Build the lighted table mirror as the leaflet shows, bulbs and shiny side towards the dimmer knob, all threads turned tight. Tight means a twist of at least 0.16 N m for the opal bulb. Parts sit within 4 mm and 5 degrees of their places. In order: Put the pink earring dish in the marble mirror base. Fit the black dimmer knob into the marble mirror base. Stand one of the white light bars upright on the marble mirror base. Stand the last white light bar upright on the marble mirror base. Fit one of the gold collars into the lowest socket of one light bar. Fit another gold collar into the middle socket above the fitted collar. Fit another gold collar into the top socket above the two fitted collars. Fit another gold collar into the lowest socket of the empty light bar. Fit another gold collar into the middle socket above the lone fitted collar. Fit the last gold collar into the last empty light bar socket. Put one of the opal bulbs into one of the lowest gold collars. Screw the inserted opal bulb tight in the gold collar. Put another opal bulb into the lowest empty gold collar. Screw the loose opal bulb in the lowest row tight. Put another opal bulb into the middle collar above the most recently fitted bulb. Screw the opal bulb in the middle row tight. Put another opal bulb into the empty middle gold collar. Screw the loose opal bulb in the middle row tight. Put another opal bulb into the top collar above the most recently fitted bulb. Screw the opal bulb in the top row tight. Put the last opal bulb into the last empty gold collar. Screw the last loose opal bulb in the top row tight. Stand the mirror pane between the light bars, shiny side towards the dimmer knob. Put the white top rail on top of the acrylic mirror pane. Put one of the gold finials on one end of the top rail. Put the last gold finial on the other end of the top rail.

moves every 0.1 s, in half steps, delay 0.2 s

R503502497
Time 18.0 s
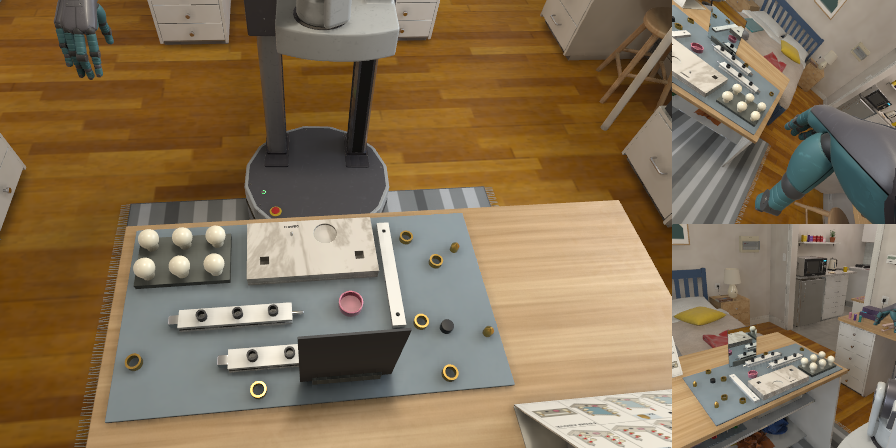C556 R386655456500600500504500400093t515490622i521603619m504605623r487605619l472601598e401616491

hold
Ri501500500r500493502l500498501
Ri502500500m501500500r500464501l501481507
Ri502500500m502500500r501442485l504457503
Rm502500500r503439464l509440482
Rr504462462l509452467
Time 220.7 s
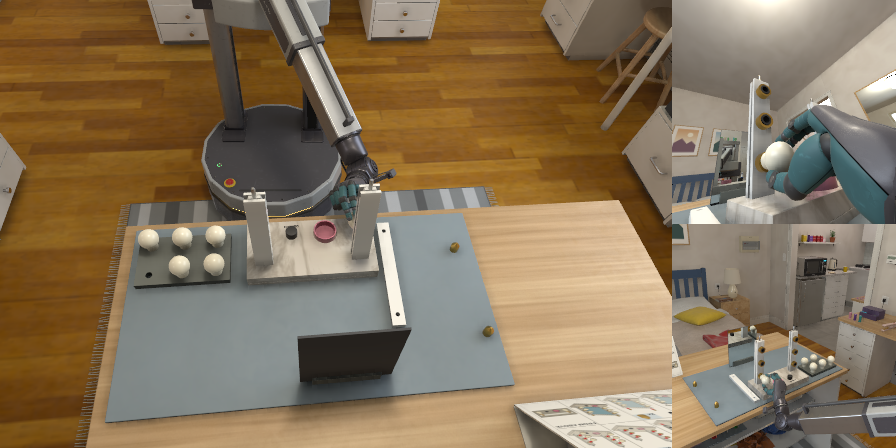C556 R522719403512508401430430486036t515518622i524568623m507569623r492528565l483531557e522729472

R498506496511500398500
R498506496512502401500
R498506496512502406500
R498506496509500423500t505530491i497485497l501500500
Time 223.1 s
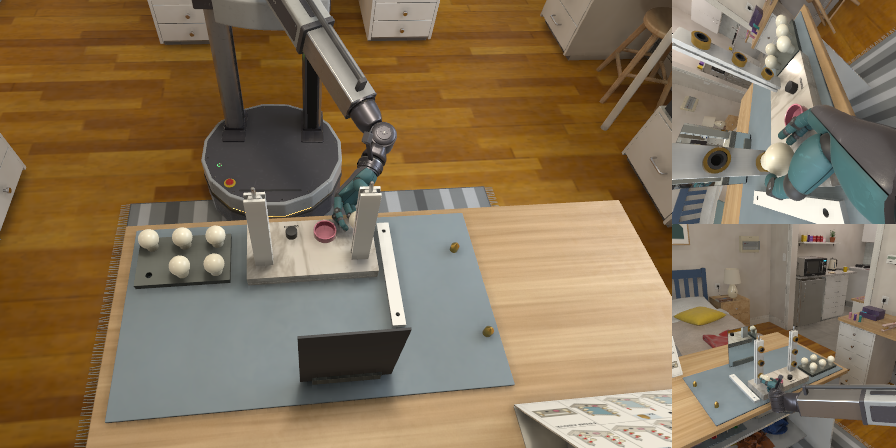C556 R522720403519501402415550484053t514513622i524581623m506582623r492530575l482531568e525705473

Rl501502503
Rl501502503
hold
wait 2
R495504520t500496500i499504500m500504500
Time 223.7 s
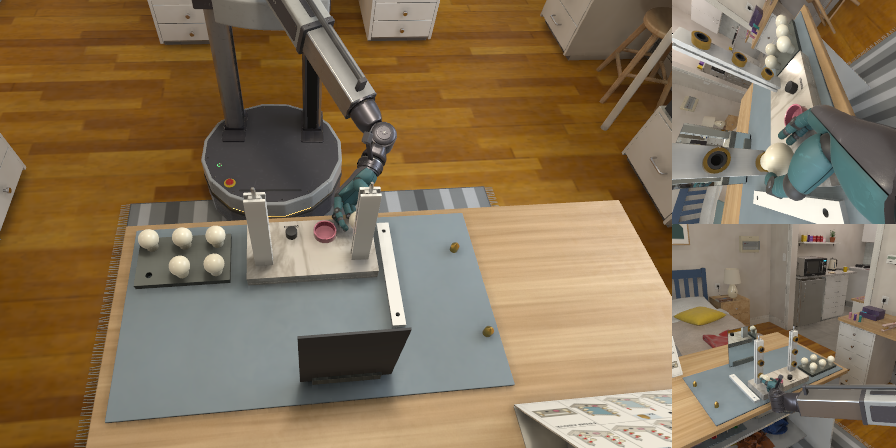C556 R522720403519501402415550484053t515514622i524581623m506582623r492531578l482533571e525705473

R487502543499498501500t500493501i499508500m500507500
R473490546493492510500t500492501i500509500m500508500l501500500
R460476536485482524500t500494500
R449466515477470542500
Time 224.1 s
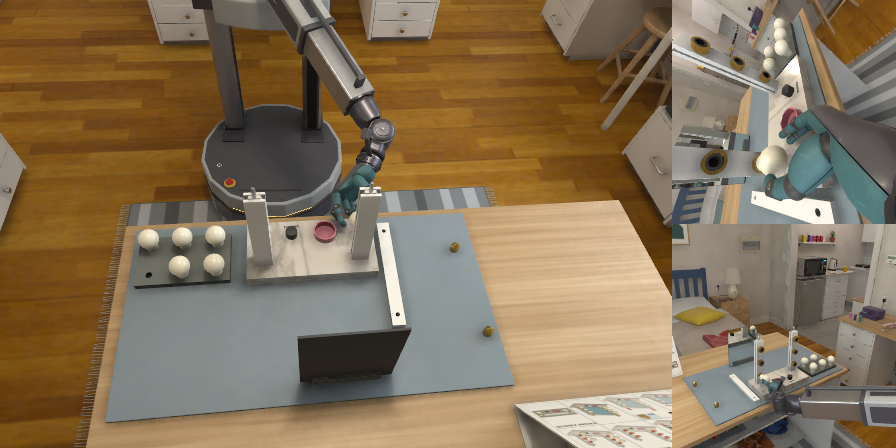C556 R521720409520500402414549482063t515509622i523587623m506587623r492531578l482533571e521705480

R445462500472462556500
R447468491473462563500
R449474490476462566500
R446480490481466567500
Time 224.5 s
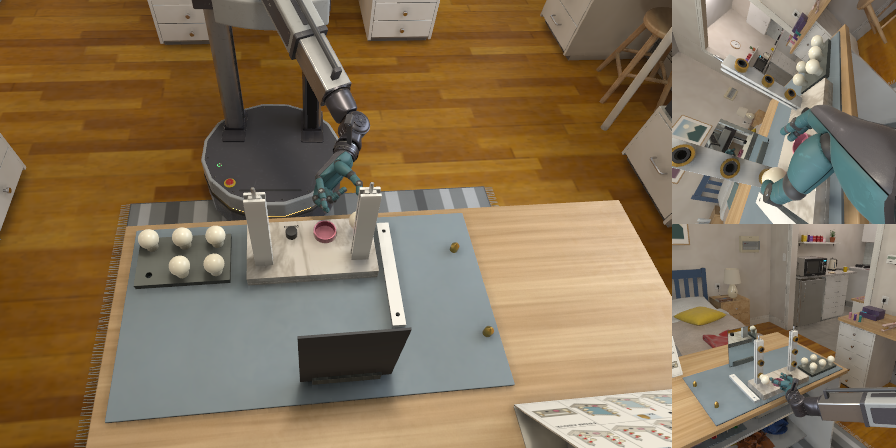C556 R511711412543495410411513457071t515505622i524591623m506590623r492531578l482533571e500708486

R445486489481472567500
R443488487482476568500
R443488485483478567500
R443488485483480567500
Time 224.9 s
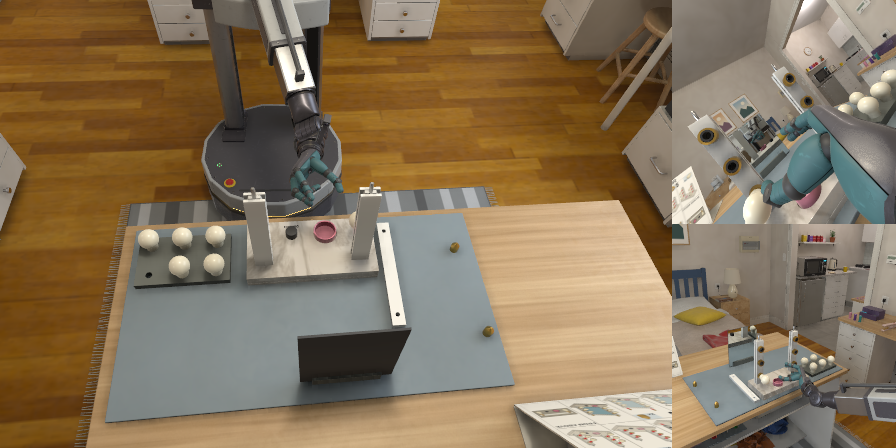C556 R500707411562510422430464439071t515504622i524591623m506590623r492531578l482533571e477709484

R446490484483480567500
R450494486483478567500
R449498487485476568500
R447500489488474568500
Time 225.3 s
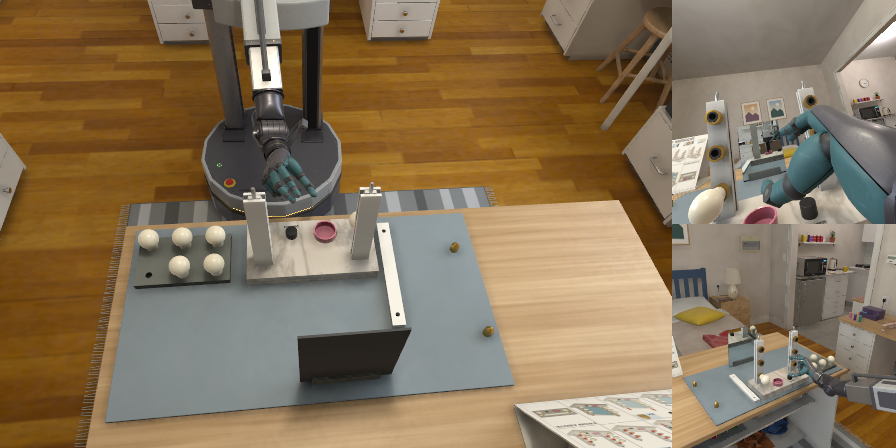C556 R488705408562533429467429438071t515504622i524591623m506590623r492531578l482533571e458704478

R446502490490474568500
R442500489493470568500
R438498490497466567500
R430502489509464566500
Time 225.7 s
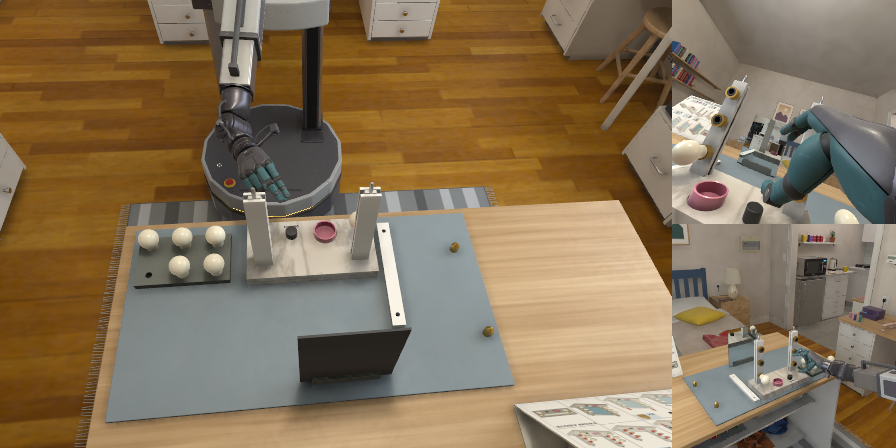C556 R476705406552556436519419444071t515504622i524591623m506590623r492531578l482533571e440694471

R426506485519464565500
R429512476528468557500
R436514472535476550500
R441514466539486546500
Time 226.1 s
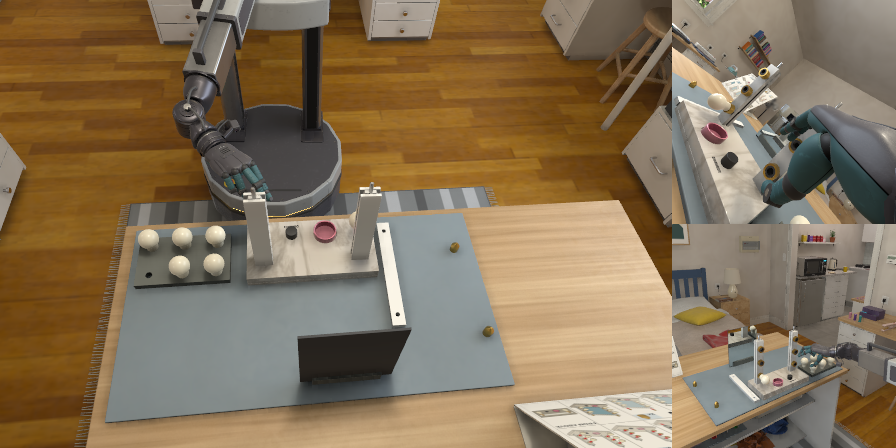C556 R460706404533582453567444450071t515504622i524591623m506590623r492531578l482533571e425678456

R448512465539494540500
R454510462539500534500
R458510460536504532500
R469520468526504525500
